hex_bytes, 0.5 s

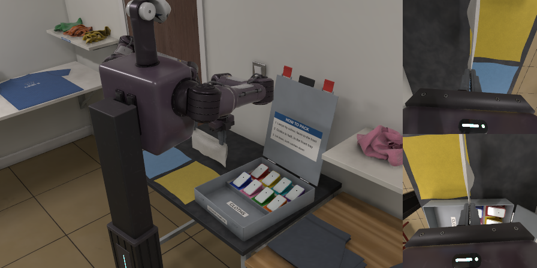R 34 940 1653, 0 100 1, 78 0 63, 2. L -91 939 1809, 0 100 0, -78 0 -62, 2. Base. Camera 1137, -3 48 88, 100 6 0

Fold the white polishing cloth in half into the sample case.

83080F80C800800800F937D17F1816800800800F907C97BD801
